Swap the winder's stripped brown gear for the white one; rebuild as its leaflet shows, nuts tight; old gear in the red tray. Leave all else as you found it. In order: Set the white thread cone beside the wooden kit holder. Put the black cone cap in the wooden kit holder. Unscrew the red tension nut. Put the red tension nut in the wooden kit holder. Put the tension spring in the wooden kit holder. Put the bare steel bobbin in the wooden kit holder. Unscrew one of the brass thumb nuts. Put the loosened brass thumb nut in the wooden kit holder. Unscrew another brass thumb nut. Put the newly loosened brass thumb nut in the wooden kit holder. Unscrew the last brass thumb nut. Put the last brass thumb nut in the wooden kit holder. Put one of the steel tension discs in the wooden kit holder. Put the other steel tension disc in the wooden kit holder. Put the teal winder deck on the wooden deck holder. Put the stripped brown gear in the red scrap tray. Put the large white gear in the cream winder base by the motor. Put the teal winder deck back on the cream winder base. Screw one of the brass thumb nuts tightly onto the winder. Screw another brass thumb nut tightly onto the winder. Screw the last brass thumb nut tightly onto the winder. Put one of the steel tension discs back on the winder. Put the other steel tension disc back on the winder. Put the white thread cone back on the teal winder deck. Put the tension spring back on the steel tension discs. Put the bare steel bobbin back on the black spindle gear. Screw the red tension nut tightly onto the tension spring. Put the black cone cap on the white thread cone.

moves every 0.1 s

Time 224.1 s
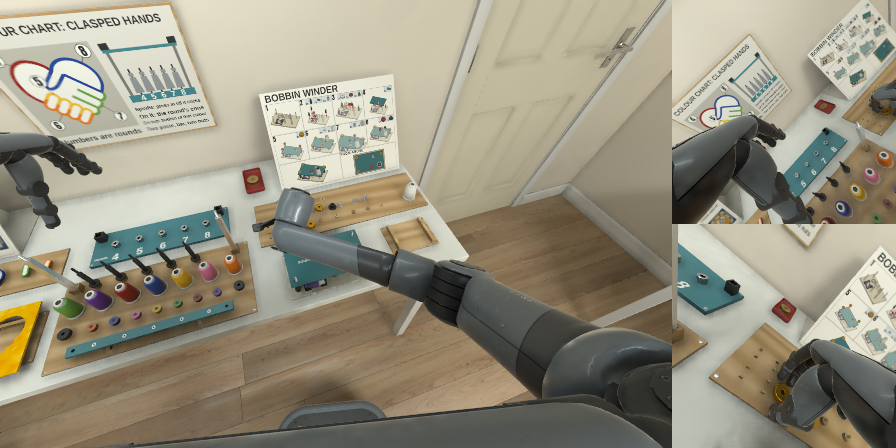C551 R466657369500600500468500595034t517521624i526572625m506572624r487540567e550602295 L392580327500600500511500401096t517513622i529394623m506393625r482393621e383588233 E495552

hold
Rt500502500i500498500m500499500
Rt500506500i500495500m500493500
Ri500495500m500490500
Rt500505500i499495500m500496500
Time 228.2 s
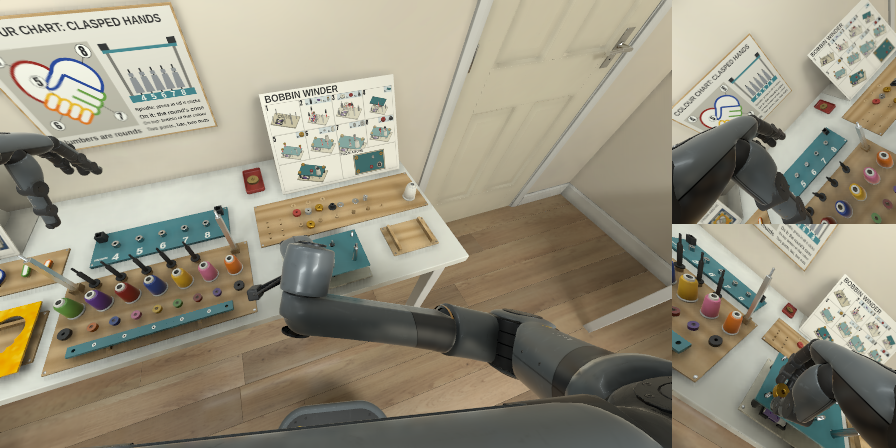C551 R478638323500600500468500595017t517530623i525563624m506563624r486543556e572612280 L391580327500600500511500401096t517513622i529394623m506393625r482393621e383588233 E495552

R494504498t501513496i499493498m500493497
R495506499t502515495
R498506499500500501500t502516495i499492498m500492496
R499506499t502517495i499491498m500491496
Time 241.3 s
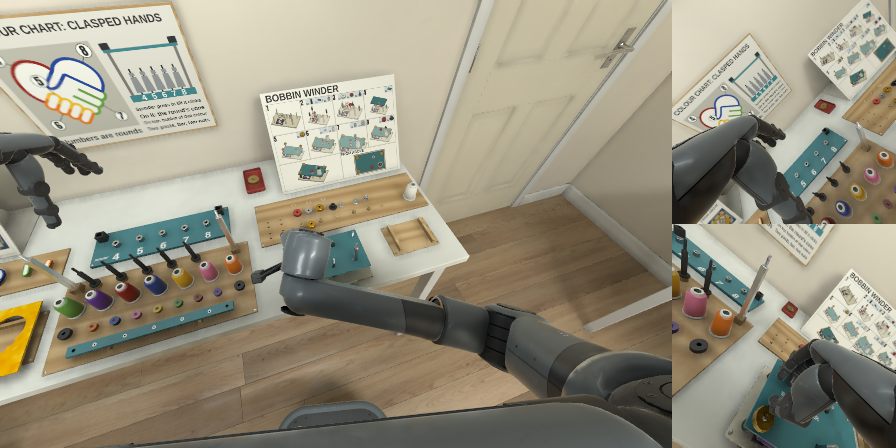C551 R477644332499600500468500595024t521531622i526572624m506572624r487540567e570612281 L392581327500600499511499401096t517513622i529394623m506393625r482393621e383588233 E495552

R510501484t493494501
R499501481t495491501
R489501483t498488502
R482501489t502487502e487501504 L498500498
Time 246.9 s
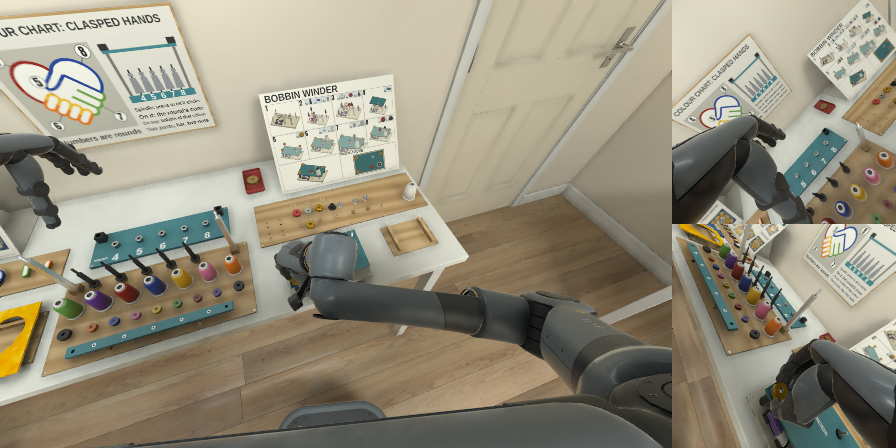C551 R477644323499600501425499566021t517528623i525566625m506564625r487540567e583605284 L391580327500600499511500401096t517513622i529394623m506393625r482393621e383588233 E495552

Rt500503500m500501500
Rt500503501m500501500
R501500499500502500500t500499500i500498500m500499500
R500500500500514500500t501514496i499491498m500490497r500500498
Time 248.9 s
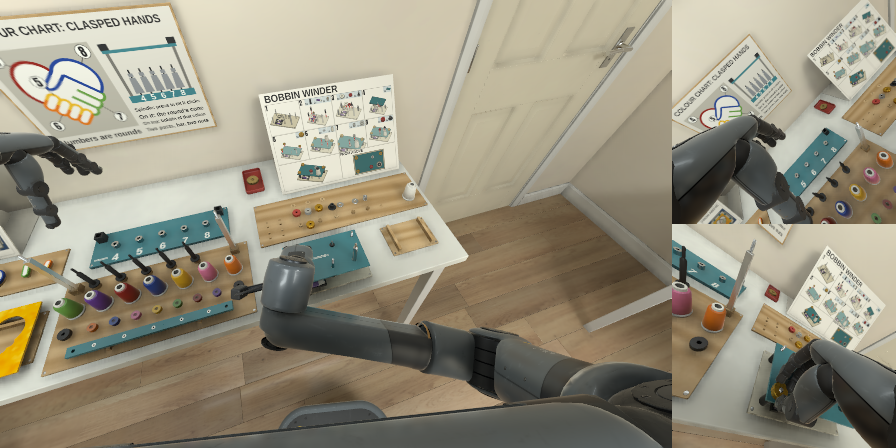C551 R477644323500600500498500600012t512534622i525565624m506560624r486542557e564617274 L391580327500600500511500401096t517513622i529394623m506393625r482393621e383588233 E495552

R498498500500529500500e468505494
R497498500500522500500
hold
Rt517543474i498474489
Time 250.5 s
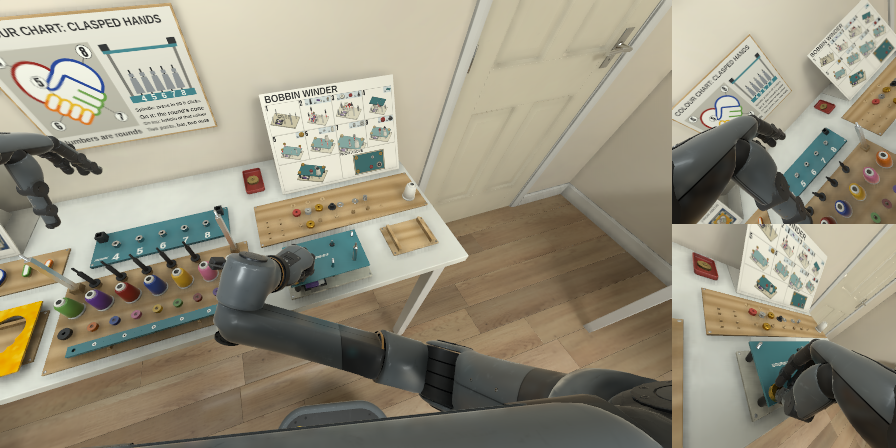C551 R476643323500600501551499586000t516541621i525561624m506552620r487541560e545618269 L391580328500600500511500401096t517513622i529394623m506393625r482393621e383588234 E495552

Rt500482503i501509501m500520506r500499506
Rt501480503i501510501m500514504r500499505
Rt501481503m500512504
Rt500495501i500501500m500514505r500500502
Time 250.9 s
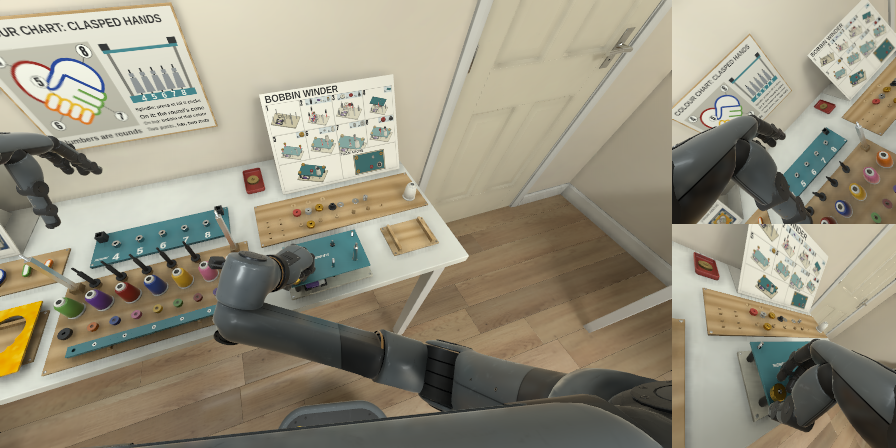C551 R476643323500600501550499586029t517520624i526570625m506561621r487540566e545618269 L391580328500600500511500401096t517513622i529394623m506393625r482393621e383588234 E495552

R500505501499497500500t500502500i500499500m500515505
R501505502499481500500t500505500m500516506
R502506502499463500500i500499500m500516506e543499512
R503507502499456500500t500502500m500517506e552494515
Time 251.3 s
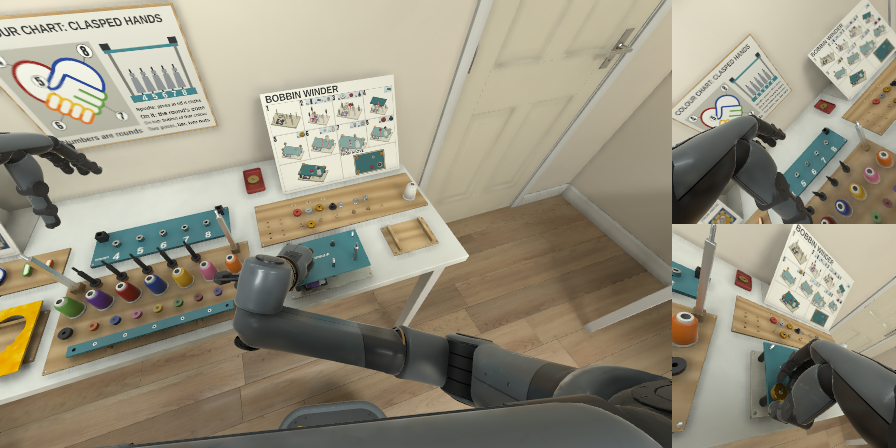C551 R476643323500600501516499599025t517524624i526569625m506563621r487540567e554618272 L391580328500600500511500401096t517513622i529394623m506393625r482393621e383588234 E495552

R503507502499454500500m500518506e552490514
R502507502499454500500m500519507e549486514
R501507502499454500500m500520507e546482515
R501508502498454500500m500520507e541477517
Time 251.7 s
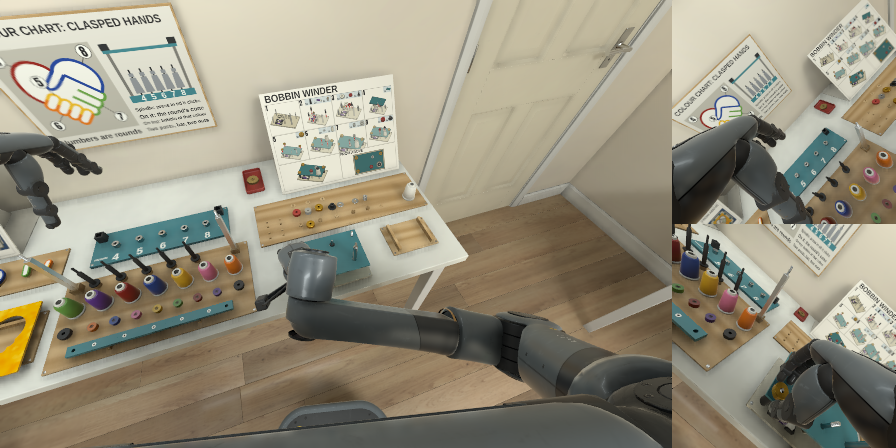C551 R477644323500600501450499586033t517525624i526569625m506580628r487540567e574612279 L391580327500600500511500401096t517513622i529394623m506393625r482393621e383588233 E495552

R501502502499457500500m500496499e533474520
R502501500500474501500m500490498
R501501499499491501500m500488497
hold
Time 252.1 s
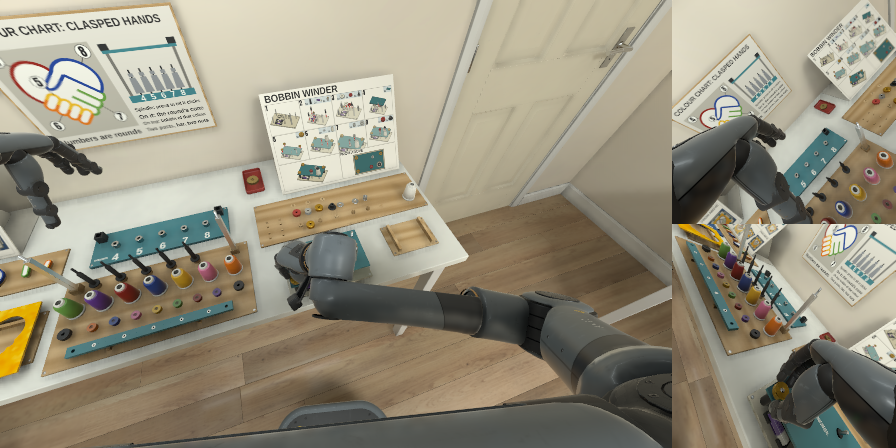C551 R477644323500600500425500566028t517525624i526569625m506570625r487540567e583605284 L391580327500600500511500401096t517513622i529394623m506393625r482393621e383588233 E495552

hold
Rt500503500i500498500m500496500
R501500500t500505500i500495500m500494500
Rt500505500
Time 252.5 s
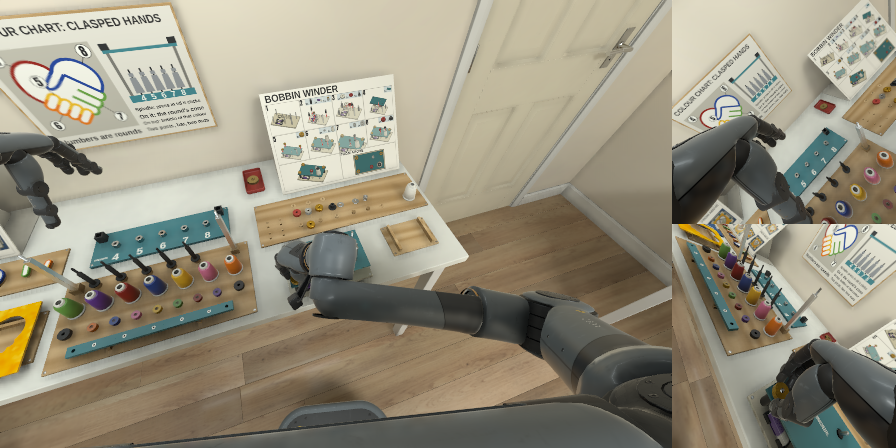C551 R477644323499600500425500566021t517528624i525566625m506565625r487540567e583605284 L391580327500600500511500401096t517513622i529394623m506393625r482393621e383588233 E495552

Rt500505500i500498500
Rt500505500i500501500m500499499
Rt501509497i500495498m500494497
Rt503528488i499484495m500485493r500500498
Rt506543476i498475490m500476488r500500497
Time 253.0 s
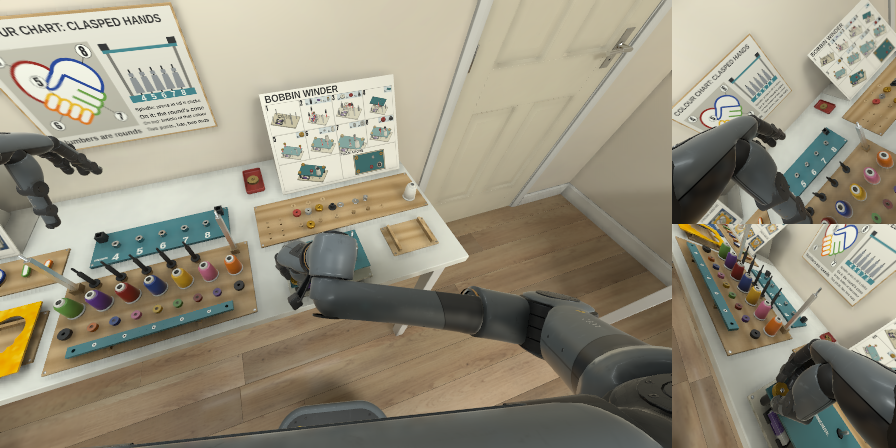C551 R477644323500600500425500566016t517532623i525566624m506564624r487540566e583605284 L391580327500600500511500401096t517513622i529394623m506393625r482393621e383588233 E495552

R500500500501502500500t507546472i498473489m500474486r500500497
R500499500501513500500r500500497
R499499500500525500500r500500497
R499499500500531500500r500500497
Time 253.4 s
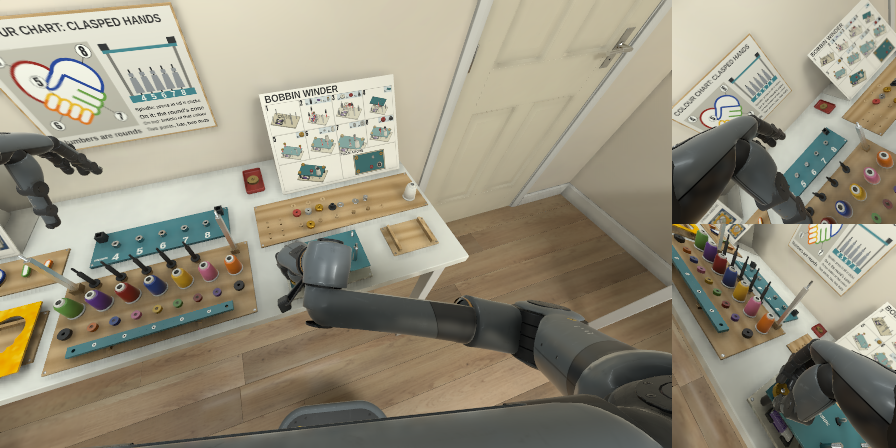C551 R477644322499600500439499579014t514533623i525563624m506563624r487540562e579609281 L391580327500600500511500401096t517513622i529394623m506393625r482393621e383588233 E495552

R500499500500530500500r500500497
R501499501500519500500
R502499501t516545472i498478490m500473485r500501497
hold
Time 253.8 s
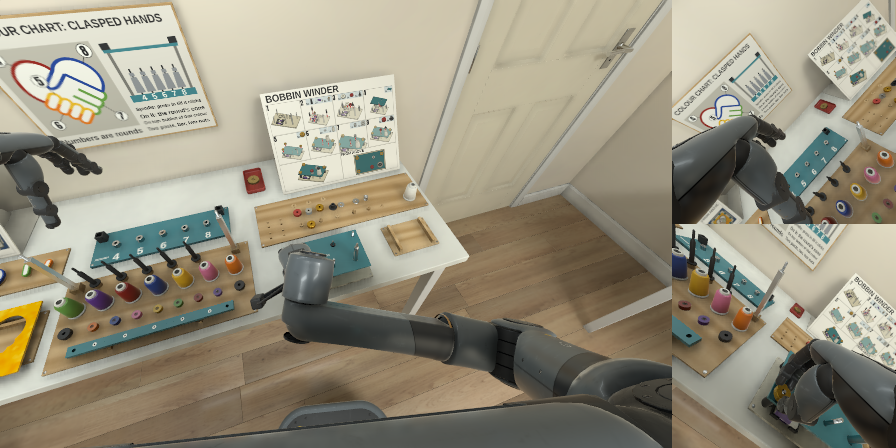C551 R477644322499600500464500593013t508533622i525561624m506564625r487540559e573614276 L392580327500600500511500401096t517513622i529394623m506393625r482393621e383588233 E495552

R503499501t519546471
R503499501500503499500r500501499e499499503 L502500500
R502499501500517499500e485505498
R502499501500529500500
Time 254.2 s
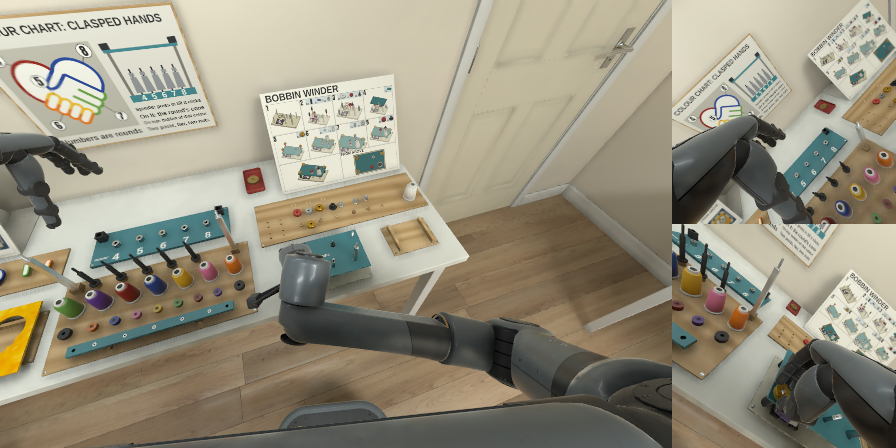C551 R477644322499600500474500597013t510533622i525562624m506564625r487542557e570615276 L392580327500600500511500401096t517513622i529394623m506393625r482393621e383588233 E495552

R502499500500522500500
R502499500500509499500t520546471i498477490r500501499
Ri498474489m500477488 L501499500
Ri498472488m500481489
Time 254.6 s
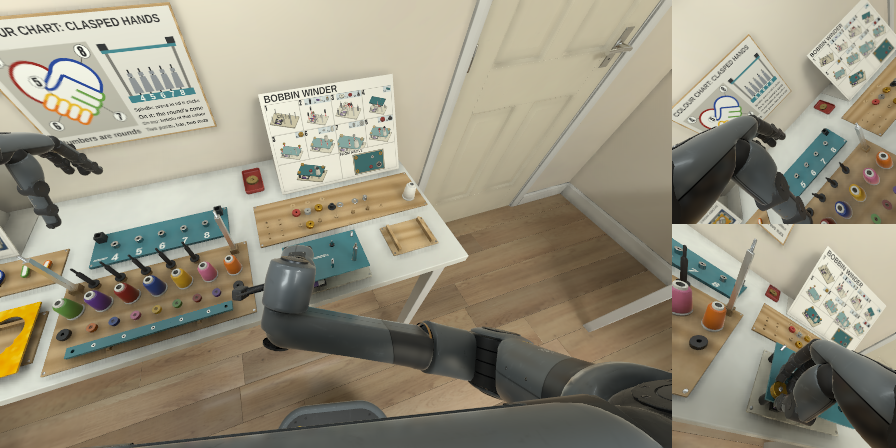C551 R477645322500600500493500600011t513534622i525566625m506558623r486543556e564617274 L392580327500600500511500401096t517513622i529394623m506393625r482393621e382588233 E495552

R497498500500503500500
R494498500500516501500i498470486m500489493 L497501499
R493498501500528501500t513542473i498469486m500496498
R493498501500520500500
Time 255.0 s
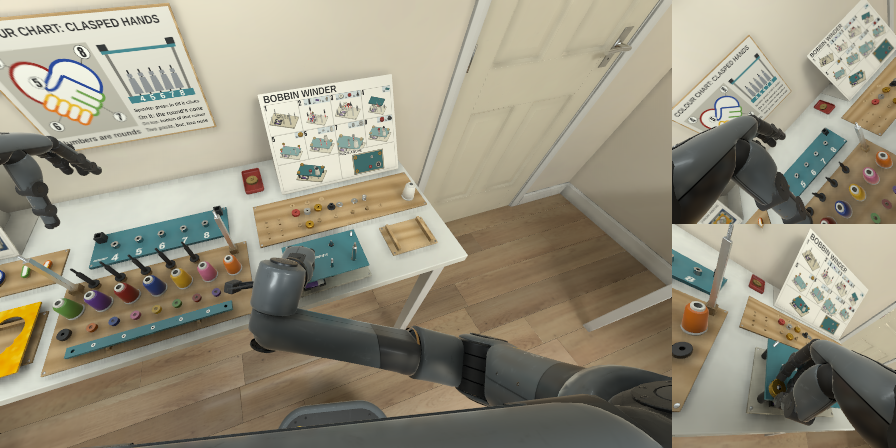C551 R477645322500600500517500599004t514536622i525567625m506546617r486543556e557619271 L391580327500600500511500401096t517513622i529394623m506393625r482393621e382588233 E495552

R493498502500507500500e489499503
hold
hold
Rt513534482i498477491m500496497
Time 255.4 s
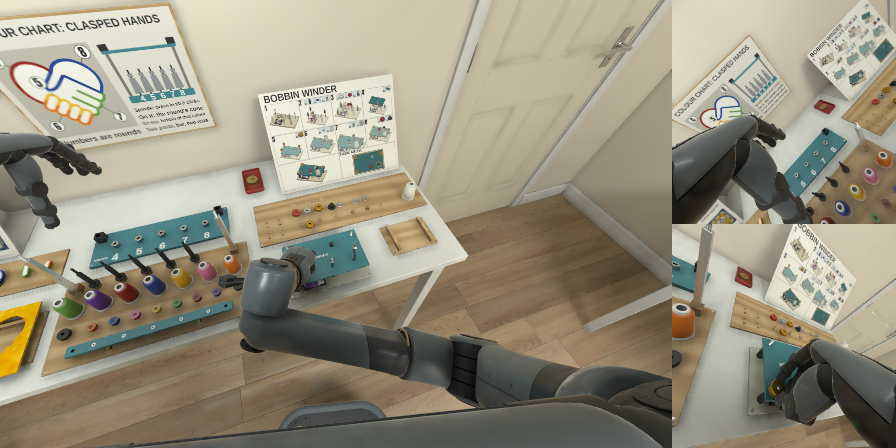C551 R477645322500600500523500597004t513536622i525566625m506546617r486543556e555618272 L391580327500600500511500401096t517513622i529394623m506393625r482393621e382588233 E495552

R494498502t505512496i499492498m500499499 L498501501
Rt500499500i500501500m500501500
Rt500499500i500501500
Rt501499500i500502500m500503501 L499501501
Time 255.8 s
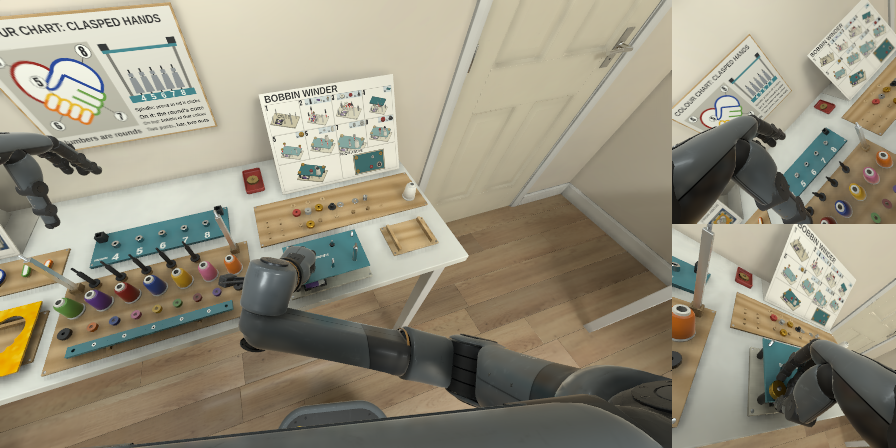C551 R478644322500600500523500597008t512533622i525568625m506546616r486543556e555618271 L391580327500600500511500401096t517513622i529394623m506393625r482393621e383588233 E495552

Rt501500499i500502500m500504501
Rt502495500i501505500m500511503r500499502
Rt503488501i501509500m500525507r500499505
Rt503489501i501506499m500531508r500499506
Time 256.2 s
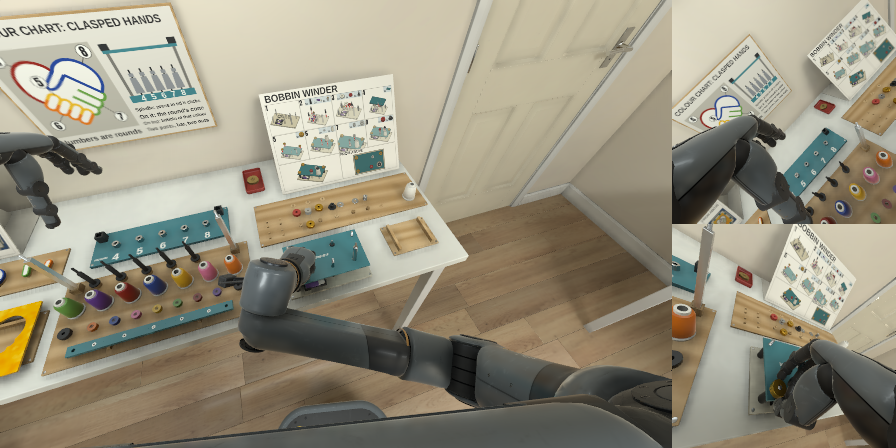C551 R477645322500600500524500597017t514527622i526574625m506549616r487542558e555618272 L391580327500600500511500401096t517513622i529394623m506393625r482393621e383588233 E495552

Rt502494501i500501499m500535509r500499505
Ri500497500m500537509r500499505
Ri500496500m500534506r500499504
R499499502m500499500r500499503
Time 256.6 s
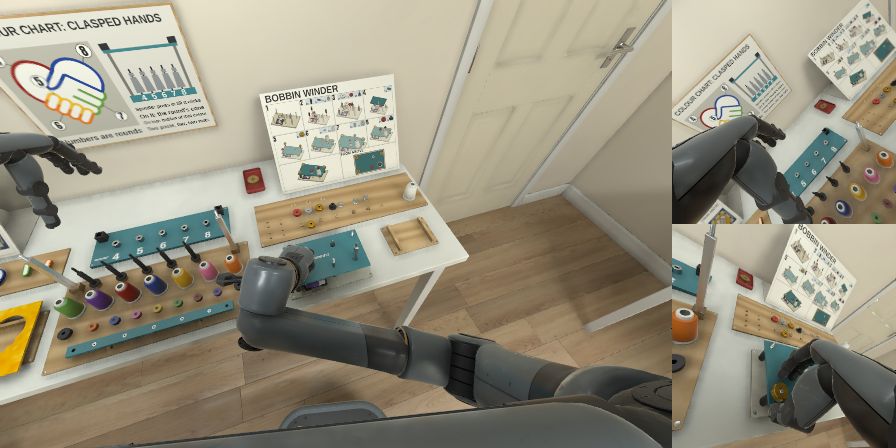C551 R477644322500600500523500597043t516521623i526574625m506588625r487541565e555618271 L392580327500600499511499401096t517513622i529394623m506393625r482393621e383588233 E495552

R501488499t501500500m500486499 L501499499
R501478500m500484499r500500501
R501475509500498500500
R502478522500494500500
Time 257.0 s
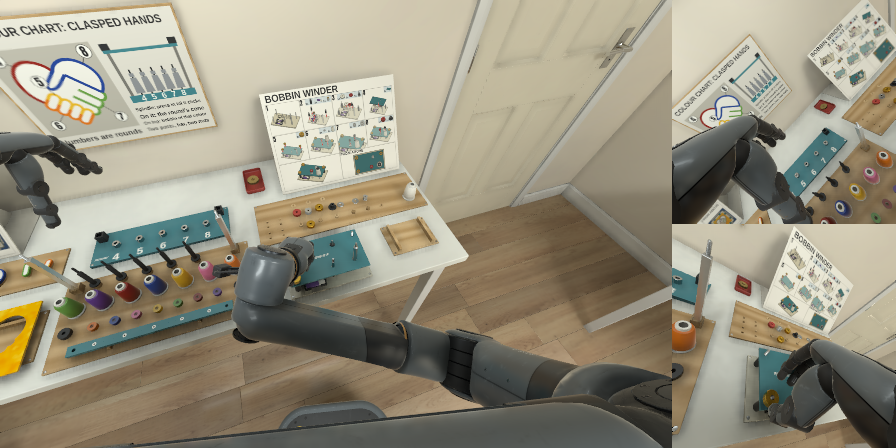C551 R477636325499600500522500598035t517521623i526572624m506573624r487540566e553617274 L392580328500600500511500401096t517513622i529394623m506393625r482393621e383588234 E495552

R503490536500489500500
R505503546500484500500m500499500e518485526
R506509551500482500500e522482529
R506509553500483500500e517482525
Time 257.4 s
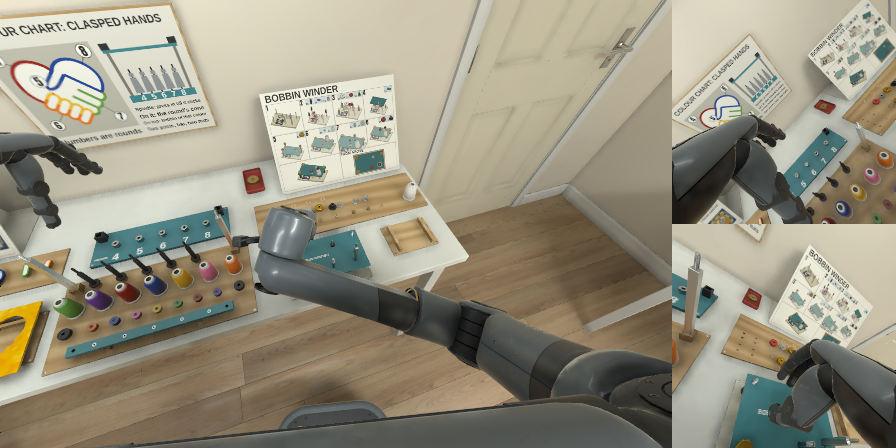C551 R478636343500600500500500600034t517521623i526572624m506572624r487540567e559611284 L392580327500600500511500401096t517513622i529394623m506393625r482393621e383588233 E495552

R506509554500483501500
R506510553500483501500
R506512547500484501500
R505515538501486501500
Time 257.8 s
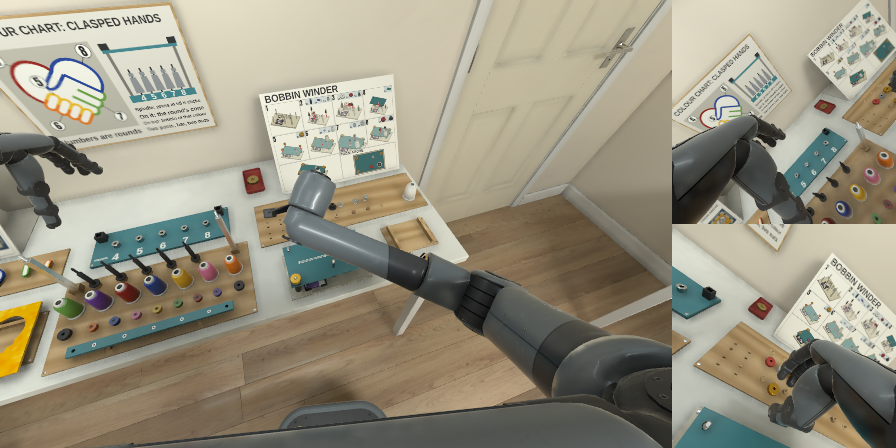C551 R480640365500600499475501597034t517521623i526572624m506572624r487540567e562604293 L392580327500600500511500401096t517513622i529394623m506393625r482393621e383588233 E495552

R504521525501491501500
R502525513
R500517505
R500506501
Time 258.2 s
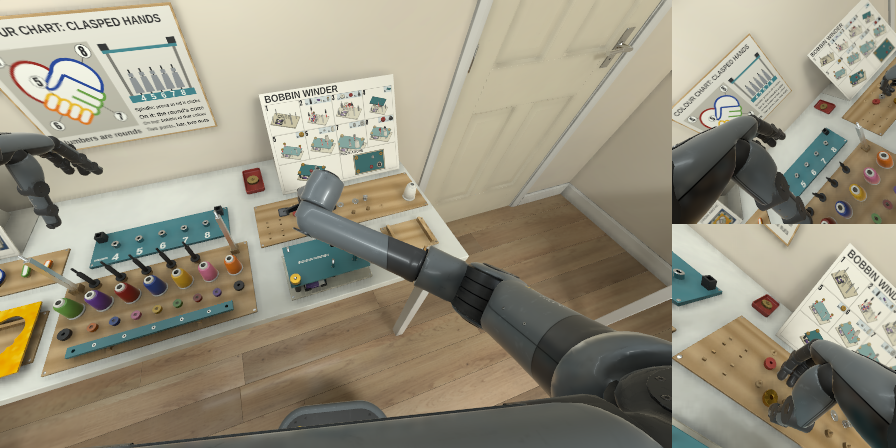C551 R481648373499600500467500595034t517521623i526572624m506572624r487540567e561603294 L392580327500600500511500401096t517513622i529394623m506393625r482393621e383588233 E495552

hold
hold
hold
R500511500
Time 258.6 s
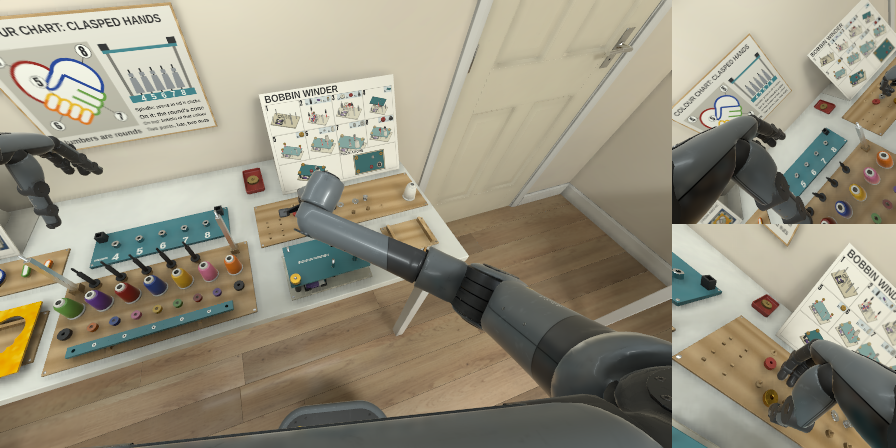C551 R481649373499600500468500595034t517521623i526572624m506572624r487540567e561603294 L392580327500600500511500401096t517513622i529394623m506393625r482393621e383588233 E495552

R499520500
R499520500
R500514500
R500507499
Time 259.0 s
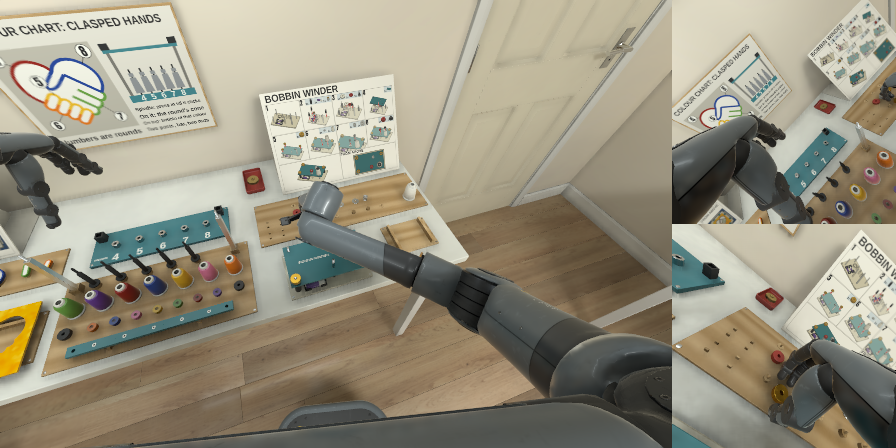C551 R481656373499600500468500595034t517521623i526572624m506572624r487540567e560605293 L392580327500600500511500401096t517513622i529394623m506393625r482393621e383588233 E495552

R500502499
hold
hold
Rt500502500i500498500m500498500
Rt500507500i499493500m500492500
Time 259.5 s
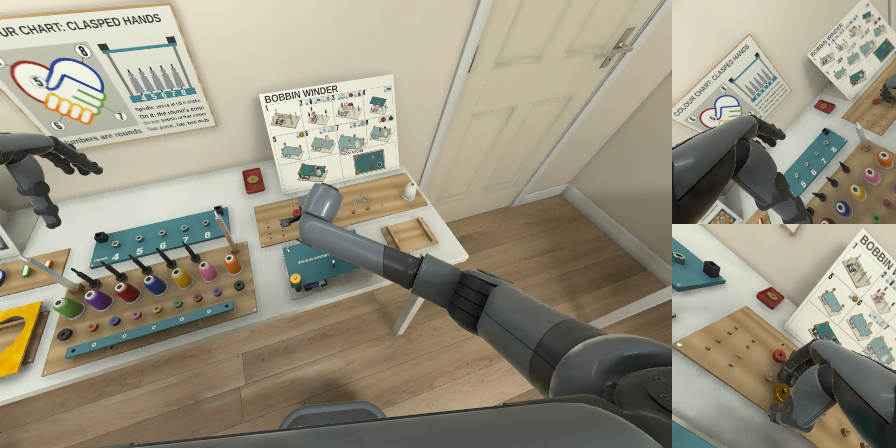C551 R481657373499600500468500595032t517522623i526571624m506571624r487540567e560605293 L392580327500600500511500401096t517513622i529394623m506393625r482393621e383588233 E495552

Rt500504500i500499500m500499500
Rt502520495i499491498m500491497r500500498
Rt500502500i500497500m500497500r500500501
Rt499495501m500497501r500500501
